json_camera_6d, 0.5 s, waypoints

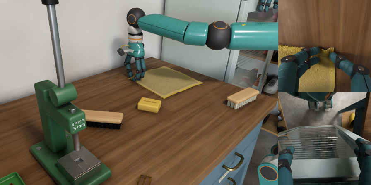R 567 -372 1020, -3 89 46, -71 31 -63, 126, tips 0 -75 146, 12 74 147, -12 74 147. L -22 -70 980, -5 89 46, -64 -38 67, 21, tips 0 19 145, 12 -18 146, -12 -19 146. Camera 1293, 3 -88 -46
{"right": {"position": [0.567, -0.372, 1.020], "rotation": [0.703, 0.347, -0.621, -0.711, 0.310, -0.631], "gripper": 0.126, "thumb": [0.000, -0.075, 0.146], "index": [0.012, 0.074, 0.147], "middle": [-0.012, 0.074, 0.147]}, "left": {"position": [-0.022, -0.070, 0.980], "rotation": [-0.767, 0.263, -0.586, -0.640, -0.383, 0.666], "gripper": 0.021, "thumb": [0.000, 0.019, 0.145], "index": [0.012, -0.018, 0.146], "middle": [-0.012, -0.019, 0.146]}}

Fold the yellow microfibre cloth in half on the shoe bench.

{"right": {"position": [0.566, -0.372, 1.020], "rotation": [0.703, 0.347, -0.621, -0.711, 0.310, -0.631], "gripper": 0.126, "thumb": [0.000, -0.075, 0.146], "index": [0.012, 0.074, 0.147], "middle": [-0.012, 0.074, 0.147]}, "left": {"position": [-0.022, -0.068, 0.981], "rotation": [-0.767, 0.263, -0.586, -0.640, -0.384, 0.666], "gripper": 0.000, "thumb": [0.000, -0.012, 0.129], "index": [0.012, 0.007, 0.136], "middle": [-0.012, 0.006, 0.136]}}
